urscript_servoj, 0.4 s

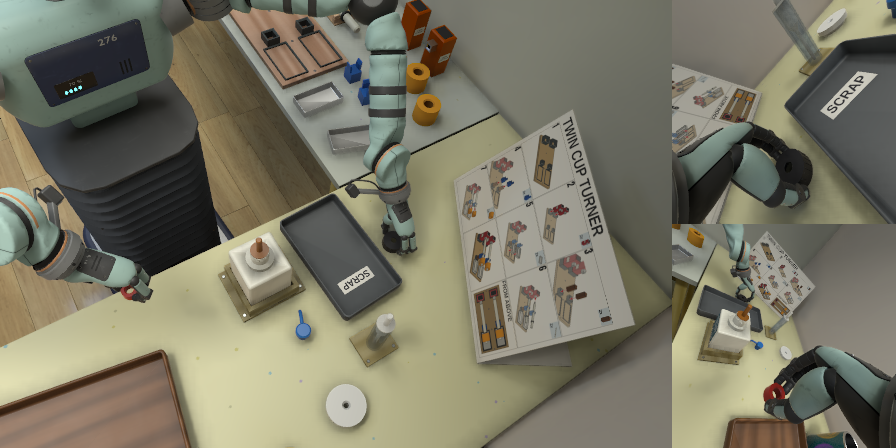R joints 108 76 -90 120 -105 52 -166, 483 -130 246, 0 0 -100, 72 69 0, 17, tips 13 23 105, 18 54 105, 3 53 105. L joints 91 71 -119 89 52 -23 84, 576 369 16, 0 0 -100, -100 1 0, 41, tips 13 -12 105, 18 -66 105, 3 -65 105. Torso joints 218. Base. Camera 842 -106 973, -33 36 -87, 59 80 10
servoj([1.8815, 1.3254, -1.5682, 2.0921, -1.8324, 0.9134, -2.8934]) # right
rq_move(200) # right
set_thumb([0.013, 0.023, 0.105]) # right
set_index([0.018, 0.054, 0.105]) # right
set_middle([0.003, 0.053, 0.105]) # right
servoj([1.5807, 1.2460, -2.0767, 1.5601, 0.9103, -0.3981, 1.4620]) # left
rq_move(124) # left
set_thumb([0.013, -0.012, 0.105]) # left
set_index([0.018, -0.066, 0.105]) # left
set_middle([0.003, -0.065, 0.105]) # left
set_torso([0.218])
set_base([0.000, 0.000, 0.0000])

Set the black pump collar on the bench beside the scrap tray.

servoj([1.8855, 1.3276, -1.5667, 2.0942, -1.8310, 0.9166, -2.8938]) # right
rq_move(248) # right
set_thumb([0.014, 0.031, 0.103]) # right
set_index([0.018, 0.048, 0.104]) # right
set_middle([0.004, 0.051, 0.105]) # right
servoj([1.7752, 1.2653, -2.2706, 1.5823, 1.1847, -0.2605, 1.2233]) # left
rq_move(96) # left
set_thumb([0.013, -0.007, 0.105]) # left
set_index([0.018, -0.070, 0.105]) # left
set_middle([0.003, -0.071, 0.105]) # left
set_torso([0.217])
